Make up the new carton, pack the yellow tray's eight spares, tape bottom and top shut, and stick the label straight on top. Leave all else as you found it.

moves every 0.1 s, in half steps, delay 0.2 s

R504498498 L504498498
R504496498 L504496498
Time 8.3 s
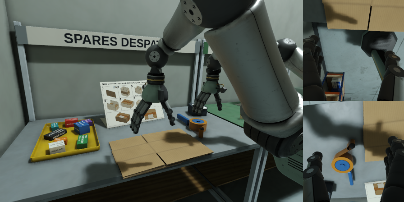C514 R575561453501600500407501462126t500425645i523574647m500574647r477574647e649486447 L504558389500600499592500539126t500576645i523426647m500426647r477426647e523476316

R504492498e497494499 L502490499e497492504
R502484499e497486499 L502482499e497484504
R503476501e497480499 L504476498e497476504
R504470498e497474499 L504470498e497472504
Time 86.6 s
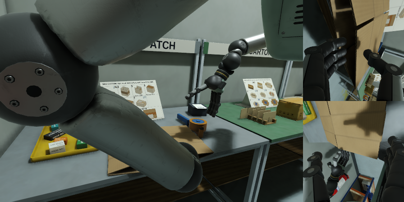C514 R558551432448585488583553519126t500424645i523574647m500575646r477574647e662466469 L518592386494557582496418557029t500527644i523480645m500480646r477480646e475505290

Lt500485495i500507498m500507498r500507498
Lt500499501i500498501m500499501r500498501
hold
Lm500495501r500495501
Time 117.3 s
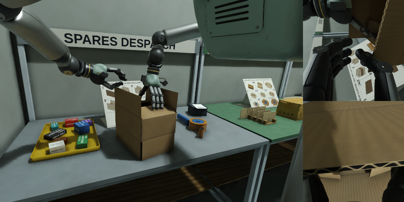C514 R497556447485598484559496419126t500413638i523586639m500583642r477583641e576459464 L464530449577531556475595482006t500513645i523490647m500489646r477490647e426474336

Rt500507503i500496501m500497501r500498501 L529510522t500500501i500501500m500501500r500500499
Rt500510505i500495502m500495502r500496502 L535512528t500494497i500504498m500505498r500504498
L537516528t500485492i500509495m500511495r500509496
R503512497t500514507i500493503m500495502r500495502 L537520528t500477486i500514493m500516493r500514494
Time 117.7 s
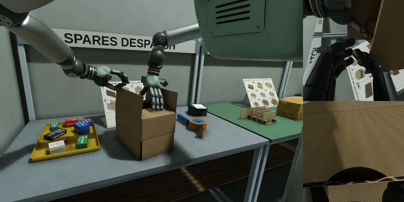C514 R497557447485598486558497418126t500413638i523585640m500581642r477582642e577460464 L469532452577531555475595482000t500506644i523494647m500491647r477495646e428476340

Rt500519509i500490505m500493503r500493503 L539522527t500478485i500513494m500518492r500512494
Ri500491504 L536524524r500508496
Ri500490505m500496502r500497501 L532522519t500482488i500504499m500521491
Rt500505502i500494504m500501500r500502499 L522514512t500486490m500522490
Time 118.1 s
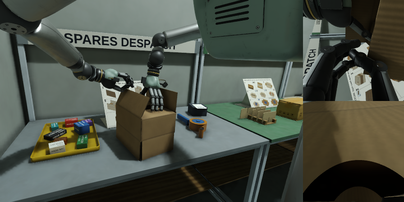C514 R497558447486598485558496419126t500421642i523584640m500577644r477576645e576460464 L476537458577531555475595482000t500497640i523507640m500488648r477508640e431479345

Rt500499500i500496503m500503499r500504499 Lm500523490
Rt500496498i500497502m500504498r500505498 Lt500489493i500499501m500522491r500499501
Rt500494497i500498501m500504498r500504498 Lt500499500i500493504m500517494r500493504
Rt500494497i500499500m500504498r500504498 Lt500511506i500486506m500510497r500486507
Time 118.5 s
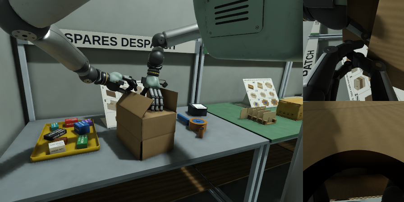C514 R497558447486598484559495419126t500426645i523582642m500577644r477577644e576460464 L479539460577531556475595482000t500494638i523510640m500486649r477510639e432481346

Rt500494497
Rt500495498i500501500 Li500492504
Li500497502
Rm500501499r500501499
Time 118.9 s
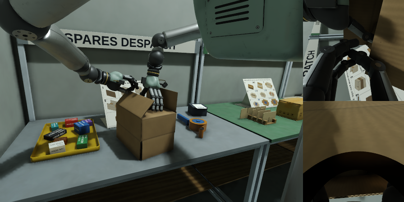C514 R497558447486598484559495419126t500421642i523582641m500581642r477581642e576460464 L479538460577531556475595483000t500499642i523498645m500488649r477498646e432481347

Rt500498499 Lt500504502i500501500m500509497r500501500
Lt500494497i500507497m500515494r500506497
Rm500501500r500501500 Lt500492495i500508496m500516493r500508496
Lt500495497i500505497m500515494r500505498
